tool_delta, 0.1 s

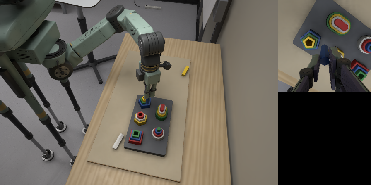R 38 645 508, 0 100 0, 37 0 -93, 15. Base. Camera 820, 0 79 62, 100 0 0

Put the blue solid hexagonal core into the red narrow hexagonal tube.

R467526499500500506493
